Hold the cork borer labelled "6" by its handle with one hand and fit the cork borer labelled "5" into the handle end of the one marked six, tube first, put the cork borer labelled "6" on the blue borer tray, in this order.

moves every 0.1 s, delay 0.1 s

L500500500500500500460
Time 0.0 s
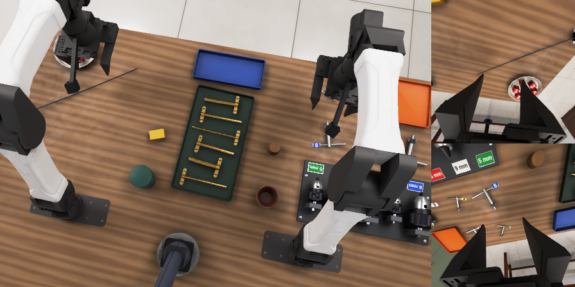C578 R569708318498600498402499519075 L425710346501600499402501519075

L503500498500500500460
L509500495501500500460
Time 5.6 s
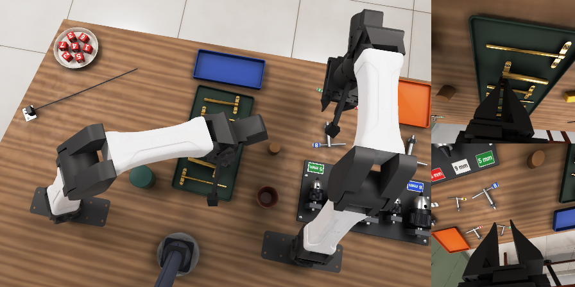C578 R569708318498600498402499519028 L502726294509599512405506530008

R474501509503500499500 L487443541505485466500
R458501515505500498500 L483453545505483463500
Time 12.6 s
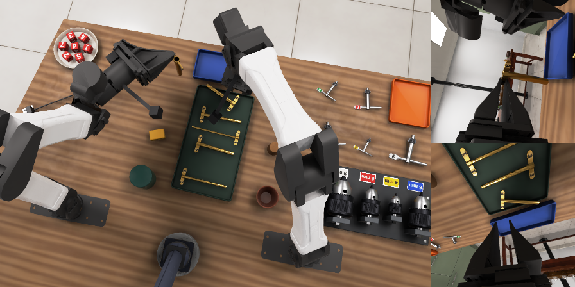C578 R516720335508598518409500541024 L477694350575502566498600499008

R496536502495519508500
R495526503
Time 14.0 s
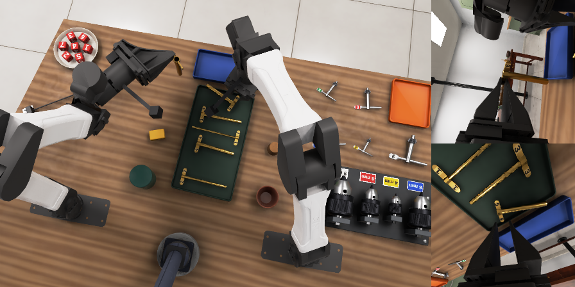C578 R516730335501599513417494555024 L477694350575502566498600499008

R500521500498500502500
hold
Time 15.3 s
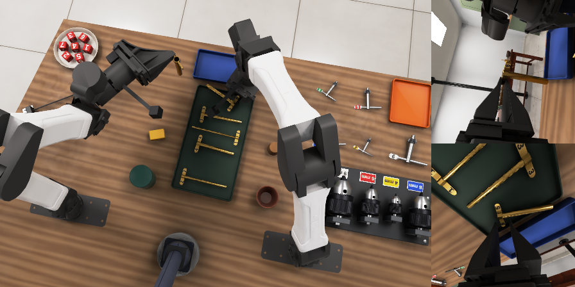C578 R516733335500599512417493555024 L477694350575502566498600499008

hold
hold
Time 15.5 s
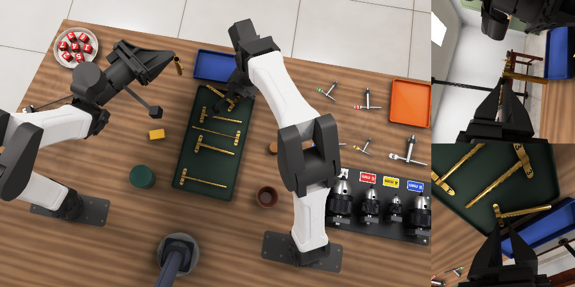C578 R515732336499599513417492555013 L477694350575502566498600499008

hold
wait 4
R500503498498500500507
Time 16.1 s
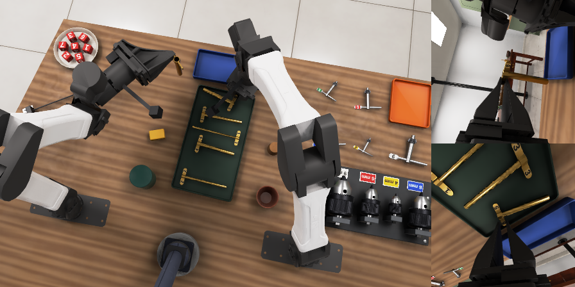C578 R515732336499599513417492555013 L477694350575502566498600499008

R498492498499498499500
R498493498500490495500
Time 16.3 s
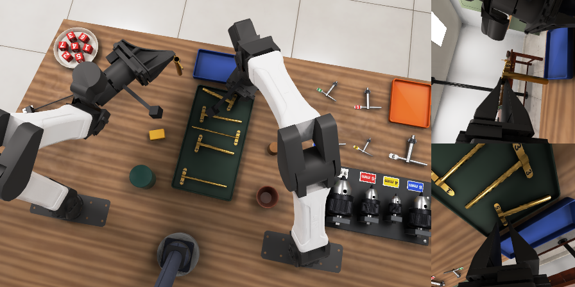C578 R515732335499599512417492555020 L477694350575502566498600499008

R498496497501481490500
R497499500504475487500
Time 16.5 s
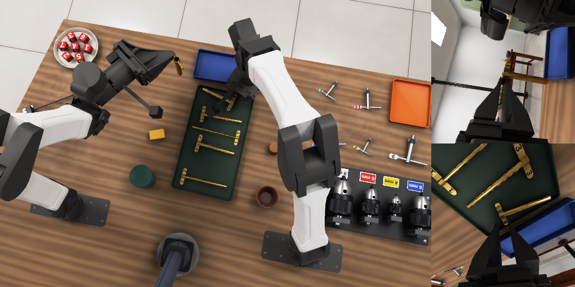C578 R515731336500599513415493552020 L477694350575502566498600499008

R496505500504472485500
R499512499503477487500
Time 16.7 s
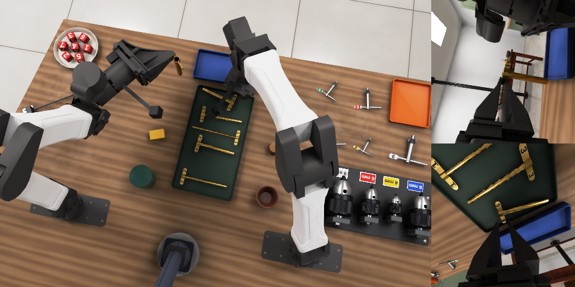C578 R513730335505599516407498538020 L477694350575502566498600499008

R502517500501484491500
R505518502
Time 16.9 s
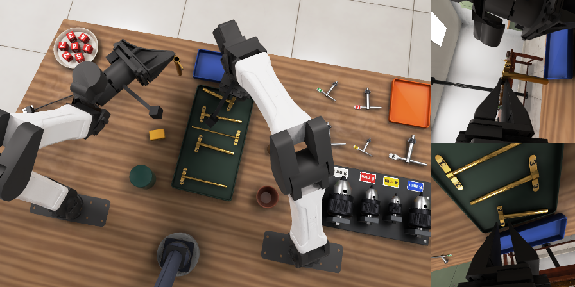C578 R513731334507598517405501532020 L477694350575502566498600499008

R505518501500495495500
hold
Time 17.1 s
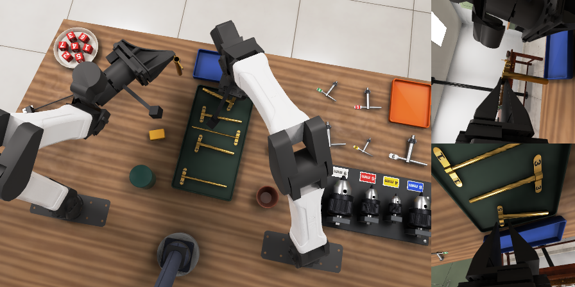C578 R513732335508598519404502529020 L477694350575502566498600499008

hold
R503514498498498497500
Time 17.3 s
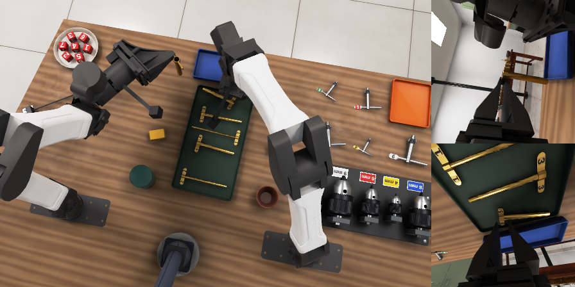C578 R514732336508598519404502529020 L477694350575502566498600499008

hold
hold
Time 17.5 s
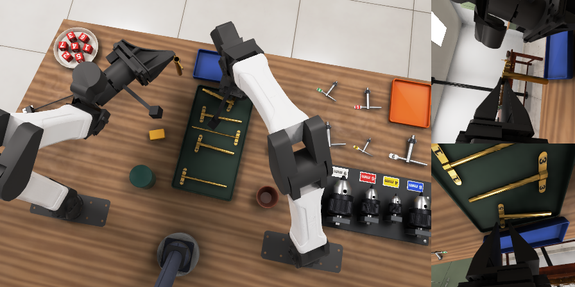C578 R514732335508598519404503528020 L477694350575502566498600499008

hold
hold
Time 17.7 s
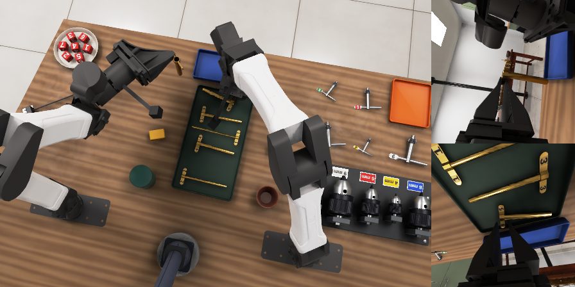C578 R514732335508598519404503528020 L477694350575502566498600499008

hold
hold
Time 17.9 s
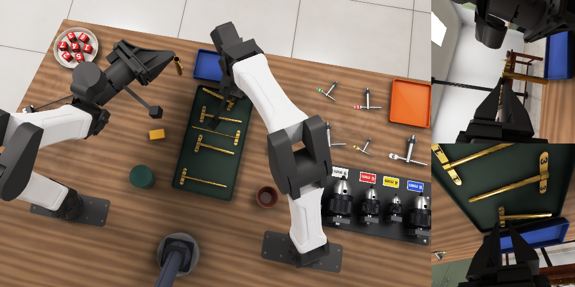C578 R514732335508598519404503528020 L477694350575502566498600499008

hold
R501513498
R501515499
hold
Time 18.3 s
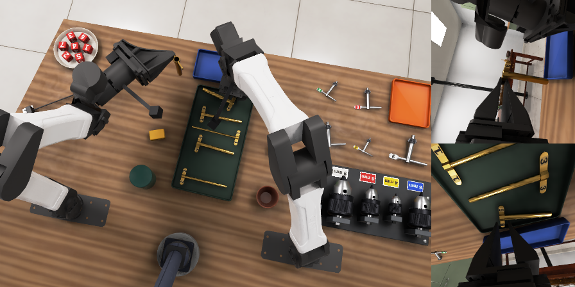C578 R514732335508598519404503528020 L477694350575502566498600499008

hold
R501513499
